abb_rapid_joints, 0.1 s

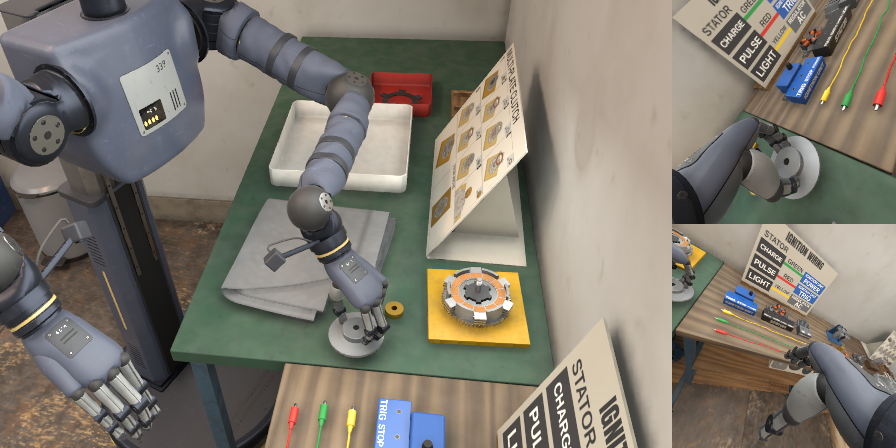R joints -4 142 -34 123 -17 3 148, 415 -447 1052, 0 0 -100, 100 0 0, 96, tips 15 -12 123, 21 106 124, 4 106 125, -13 107 122, -28 104 102. L joints 71 5 -89 82 36 -72 71, 568 -98 894, 0 0 -100, -98 22 0, 41, tips 15 -18 124, 24 -73 125, 7 -74 125, -10 -40 59, -21 -40 54. Torso joints 724. Camera 892 -688 1705, -39 65 -65, 87 49 -4
T_ROB_R: MoveAbsJ [-3.6,142.0,-34.4,123.5,-17.3,3.5,147.8], vmax, fine, tool0;
T_ROB_R: g_MoveTo 96.0;
T_ROB_R: Set_thumb [14.9,-12.0,123.1];
T_ROB_R: Set_index [21.1,105.6,124.2];
T_ROB_R: Set_middle [3.9,106.3,125.3];
T_ROB_R: Set_ring [-12.5,106.7,121.6];
T_ROB_R: Set_little [-28.2,104.4,102.2];
T_ROB_L: MoveAbsJ [70.7,5.3,-89.2,81.9,36.2,-72.0,71.1], vmax, fine, tool0;
T_ROB_L: g_MoveTo 40.8;
T_ROB_L: Set_thumb [15.2,-17.7,124.3];
T_ROB_L: Set_index [23.8,-73.3,125.1];
T_ROB_L: Set_middle [6.5,-73.6,125.0];
T_ROB_L: Set_ring [-9.5,-39.5,59.1];
T_ROB_L: Set_little [-21.2,-39.8,53.7];
Set_torso [724.2];

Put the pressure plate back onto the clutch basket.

T_ROB_L: MoveAbsJ [71.2,5.5,-88.6,82.6,36.9,-72.9,70.8], vmax, fine, tool0;
T_ROB_L: g_MoveTo 26.2;
T_ROB_L: Set_thumb [16.0,-34.3,121.4];
T_ROB_L: Set_index [22.8,-66.0,123.9];
T_ROB_L: Set_middle [6.3,-64.9,122.8];
T_ROB_L: Set_ring [-9.6,-40.5,56.9];
T_ROB_L: Set_little [-21.1,-40.7,52.3];
